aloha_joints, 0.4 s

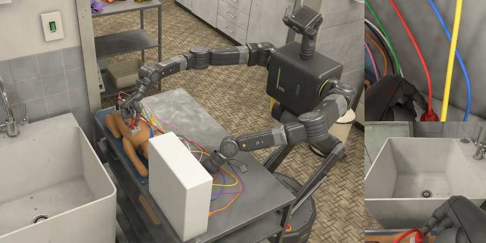R joints 96 27 -84 38 -92 52 -132, 768 -251 133, 15 52 -84, 90 -42 -11, 6, tips 15 32 124, 16 61 125, 7 45 63, -10 43 56, -22 42 51. L joints 104 20 -120 63 83 -34 -79, 742 154 56, 86 31 -40, 7 70 71, 16, tips 15 -25 124, 15 -68 125, 6 -43 72, -10 -40 67, -21 -40 58. Torso joints 241. Base. Camera 1389 914 1141, -48 -64 -60, -81 58 4
[1.808, 0.347, -2.088, 1.103, 1.444, -0.589, -1.372, 0.16, 0.015, -0.025, 0.124, 0.015, -0.068, 0.125, 0.006, -0.043, 0.072, -0.010, -0.040, 0.067, -0.021, -0.040, 0.058, 1.668, 0.476, -1.464, 0.667, -1.609, 0.900, -2.308, 0.06, 0.015, 0.032, 0.124, 0.016, 0.061, 0.125, 0.007, 0.045, 0.063, -0.010, 0.043, 0.056, -0.022, 0.042, 0.051, 0.241, 0.000, 0.000, 0.000]

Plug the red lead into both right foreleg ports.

[1.926, 0.396, -2.138, 1.345, 1.317, -0.634, -1.135, 0.15, 0.015, -0.026, 0.124, 0.015, -0.067, 0.125, 0.006, -0.044, 0.076, -0.010, -0.040, 0.068, -0.022, -0.039, 0.059, 1.714, 0.515, -1.452, 0.687, -1.595, 0.955, -2.328, 0.16, 0.014, 0.025, 0.124, 0.015, 0.067, 0.125, 0.006, 0.043, 0.070, -0.010, 0.041, 0.063, -0.021, 0.040, 0.057, 0.241, 0.000, 0.000, 0.000]
